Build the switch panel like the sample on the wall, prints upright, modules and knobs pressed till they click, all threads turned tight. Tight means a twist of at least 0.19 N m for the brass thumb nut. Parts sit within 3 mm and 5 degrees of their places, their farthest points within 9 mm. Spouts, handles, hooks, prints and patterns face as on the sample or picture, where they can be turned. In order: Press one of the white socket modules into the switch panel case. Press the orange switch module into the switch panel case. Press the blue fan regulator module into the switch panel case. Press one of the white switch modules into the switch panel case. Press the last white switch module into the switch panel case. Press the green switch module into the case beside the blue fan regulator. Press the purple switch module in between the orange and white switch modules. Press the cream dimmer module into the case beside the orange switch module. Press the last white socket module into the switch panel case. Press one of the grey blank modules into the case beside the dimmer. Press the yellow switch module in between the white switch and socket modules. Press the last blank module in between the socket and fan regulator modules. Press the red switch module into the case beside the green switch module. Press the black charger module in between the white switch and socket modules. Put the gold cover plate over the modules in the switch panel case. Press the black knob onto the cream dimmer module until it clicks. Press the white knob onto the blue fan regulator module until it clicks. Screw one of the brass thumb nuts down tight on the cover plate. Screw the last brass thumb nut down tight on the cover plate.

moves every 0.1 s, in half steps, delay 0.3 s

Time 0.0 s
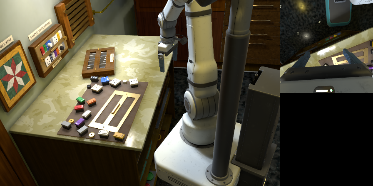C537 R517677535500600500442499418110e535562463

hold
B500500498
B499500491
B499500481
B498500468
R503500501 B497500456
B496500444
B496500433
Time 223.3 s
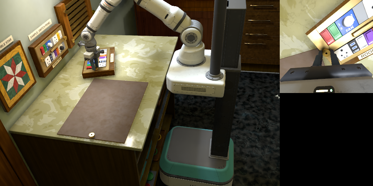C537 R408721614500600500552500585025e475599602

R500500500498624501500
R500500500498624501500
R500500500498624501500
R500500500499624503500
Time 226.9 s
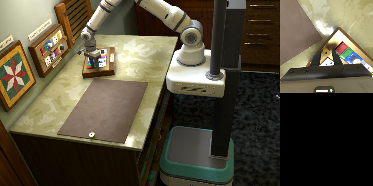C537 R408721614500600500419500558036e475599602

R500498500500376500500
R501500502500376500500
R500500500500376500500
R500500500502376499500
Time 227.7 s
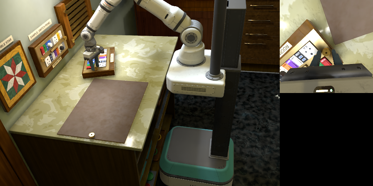C537 R408721614500600500449500414036e475599602

R500500500500378500500
R500500500500376500500
R500500500501376502500
R502498499503376501500
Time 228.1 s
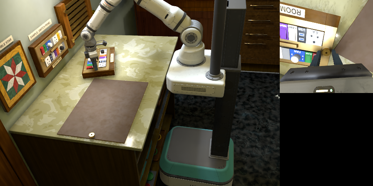C537 R408721614500600500534500406036e475599602

R502500499502376499500
R500500500502376499500
R501500502500376500500
R501500502500376500500
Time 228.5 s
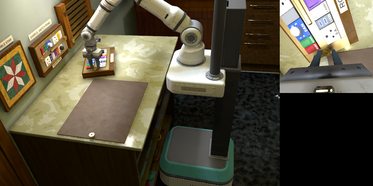C537 R408721614500600500597500477036e475598602

R500502500500380500500
R500502500500394500500
R500502500500414500464
R502500499500450500500
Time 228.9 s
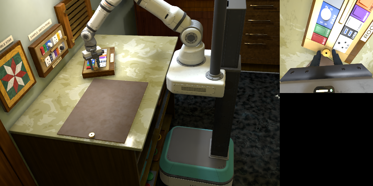C537 R408721614500600500579500561036e475598602

R500500500500480500500
R500500500
hold
hold
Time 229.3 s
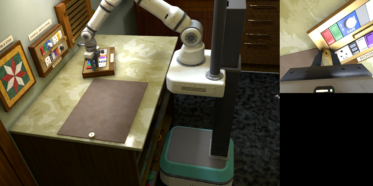C537 R408721614500600500541500591029e475599602

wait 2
R500500500500530500500
R500500500500558500500
R500500500500570500500
R500500500500570500500
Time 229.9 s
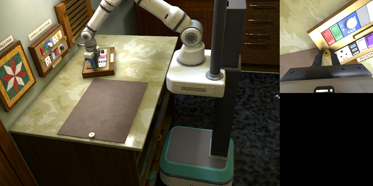C537 R408721614500600500539500592027e475599602

R500500500500568500500
R500500500500568500500
R500500500500568500500
R500500500500568500500
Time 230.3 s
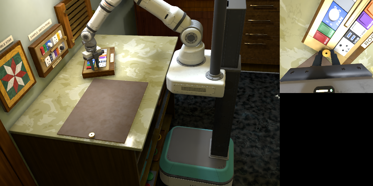C537 R408721614500600500579500561027e475599602

R500500500500568500500
R500500500500568500500
R500500500500568500500
R500500500500568500500
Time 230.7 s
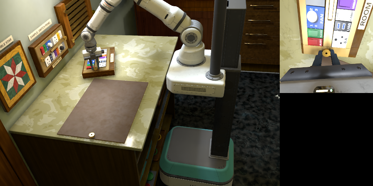C537 R408721614500600500599500517027e475599602

R500500500500568500500
R500500500498568501500
R500500500498568501500
R500500500500568500500
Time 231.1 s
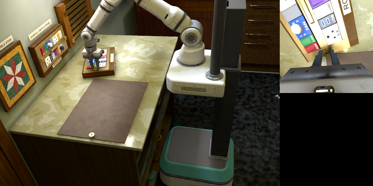C537 R408721614500600500595500469027e475599602

R500500500500568500500
R500500500500568500500
R500500500500568500500
R500500500501568502500
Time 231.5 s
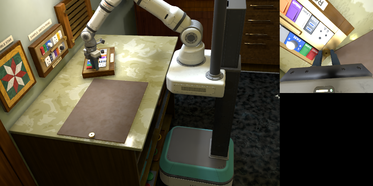C537 R408721614500600500569500428027e475599602

R500500500501568502500
R500500500500568500500
R500500500501568502500
R500500500501568502500
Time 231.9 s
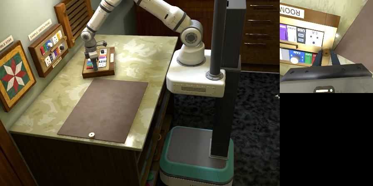C537 R408722614500600500533500406027e475599602

R500500500500568500500
R500500500500568500500
R500500500500568500500
R500500500500568500500
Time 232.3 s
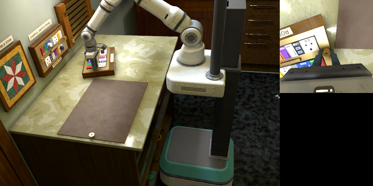C537 R408722614500600500479500402027e475599602

R500500500500568500500
R500500500500568500500
R500500500500568500500
R500500500500568500500
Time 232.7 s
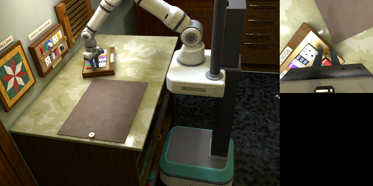C537 R408722614500600500435500424027e475599602

R500500500501568502500
R500500500501568502500
R500500500498566501500
R500500500498568501500
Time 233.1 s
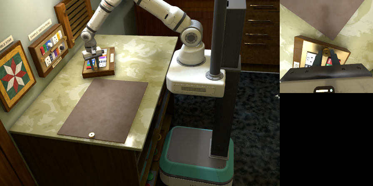C537 R408722614500600500407500463027e475599602

R500500500499568503500
R500500500501568502500
R500500500501570502500
R500500500500498500500
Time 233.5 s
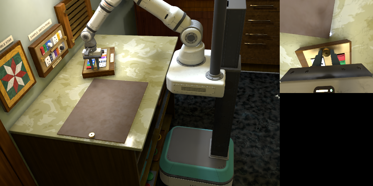C537 R408722614500600500401500511027e475599602

hold
hold
hold
hold
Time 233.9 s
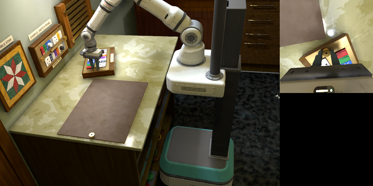C537 R408722614500600500404500529027e475599602

R500500500500504500500
R500500500500512500500
hold
hold
hold
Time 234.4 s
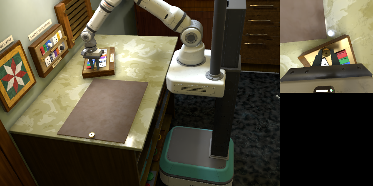C537 R408722614500600500404500529027e475599602

R500500500500504500510
hold
hold
hold
R502494499500500500500
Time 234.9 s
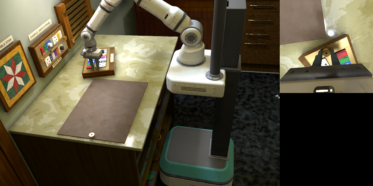C537 R408722614500600500405500531027e475599602

R502486495500496500500
R502478483500486500500
R504472466500470500500
R506476446500448500500
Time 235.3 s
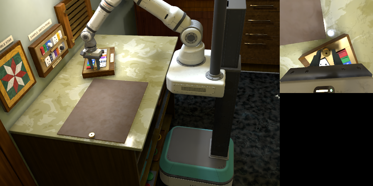C537 R408721614500600500405500533037e475599602

R508486424500428500500
R508496408500414500505
R510500400500408500500
R511500397500404500500
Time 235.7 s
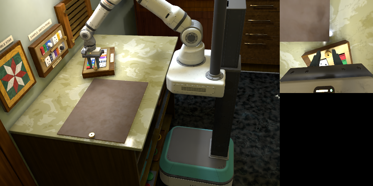C537 R409717607500600500401500512037e477595598

R511498397500402500500
R510500396500402500500
R510500396499402498500
R511500397499402498500
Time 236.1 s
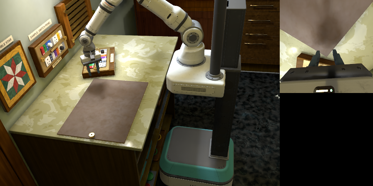C537 R411716588500600500414500450042e478593587

R511500397500402500500
R511500397500404500500
R510500396500404500500
R510500396499402498500
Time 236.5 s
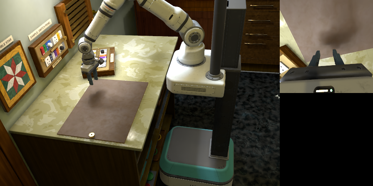C537 R413716566500600500467500406042e479592576

R510498396499402498500
R511498397500402500500
R509498398498402501500
R511500397500402500500
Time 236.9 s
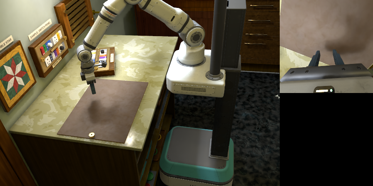C537 R415716544500600500536500407042e481594565

R510500396500402500500
R510500396500402500500
R511500397500402500500
R508502397500404500500
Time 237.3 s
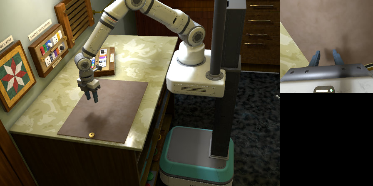C537 R418716523500600500588500452042e482597553

R510508396499404498500
R508516401499406498500
R509526410498412501500
R508532424498428501500
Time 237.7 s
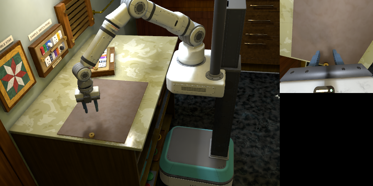C537 R420716502500600501598500520042e483602542

R505532444498448501500
R502526467500468500500
R503518485500484500500
R502508495
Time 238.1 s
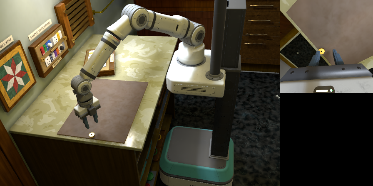C537 R422721483500600500568500573042e483612532

hold
hold
hold
hold
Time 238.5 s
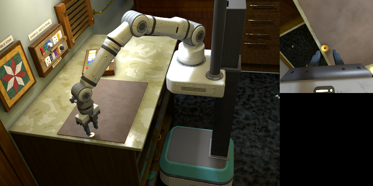C537 R423725478500600500556500583042e483616529

R491502500
R487508501
R489520501
R496530500
R499528498
R500522500500500500460
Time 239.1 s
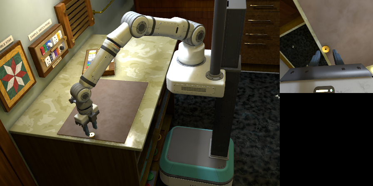C537 R421726478500600500557500582042e482618529

R500510500
hold
hold
hold
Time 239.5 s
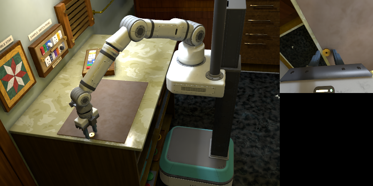C537 R420731478500600500557500582042e480621528

hold
R500498500
R500490504
R500476512
R499450535
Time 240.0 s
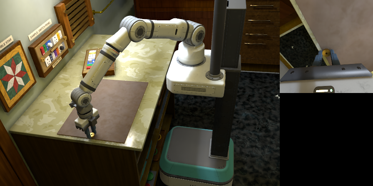C537 R420732478500600500557500582026e480622528

R496430562498502501500
R494422595
R492430620500504500500
R492450636502504499500
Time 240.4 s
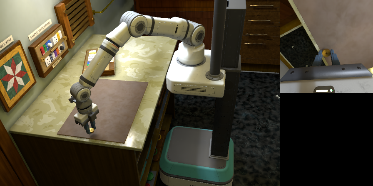C537 R420725483500600500557500582026e481617530

R493474642502504499500
R492490645502504499500
R491498643502506499500
R491500643
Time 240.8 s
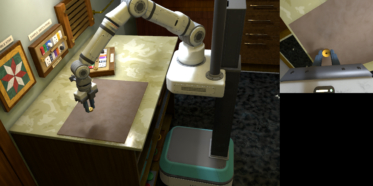C537 R418713508500600499559501581026e483600544

R493500642502504499500
R491498643500504500500
R491500643500504500500
R491500643501504502500
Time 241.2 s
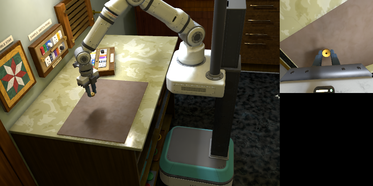C537 R416712537500600499561500579026e483593560

R491500643503504501500
R492500640502504499500
R490500641502506499500
R491500643
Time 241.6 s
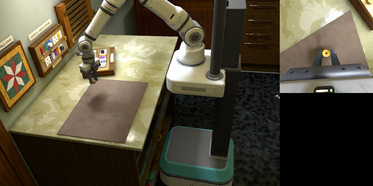C537 R414712567500600499564501577026e482590575

R491498643500504500500
R491498643500504500500
R491500643503504501500
R493500642503504501500
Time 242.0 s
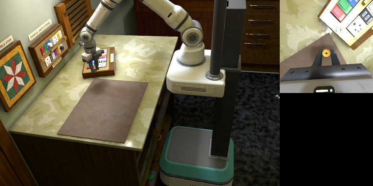C537 R412712597500600499566500575026e481590590

R492500640502506499500
R490498641
R489500644500504500500
R491500643501504502500
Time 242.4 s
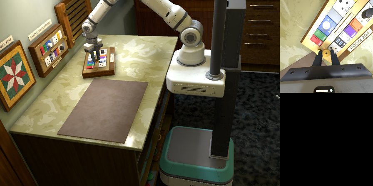C537 R410712626500600500568500573026e480594605

R492500640501504502500
R491504631503504501500
R492510620502504499500
R493516593500504500500
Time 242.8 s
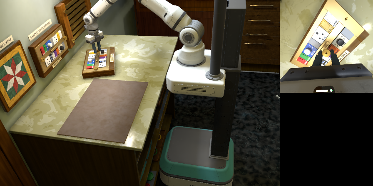C537 R407712656500600499571501571026e479602621

R495520565
R497516531
R500510512
hold
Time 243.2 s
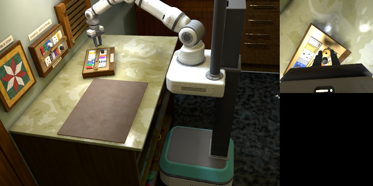C537 R406714677500600499572500569026e477615634

hold
hold
hold
hold
hold
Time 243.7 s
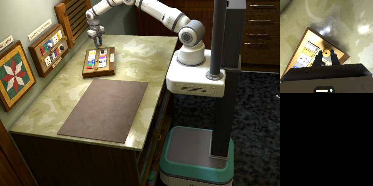C537 R405717681500600499573500569026e477618636

hold
R497498502
R494500506502500499500
R492502509
R490504510
R492502509501500502500
R496502505
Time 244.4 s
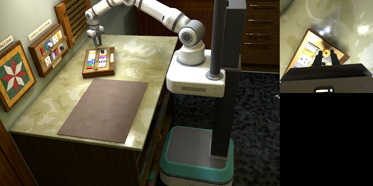C537 R405717682500600500573500569026e476619636

R498504501
R500506500
R500508500
R500508500
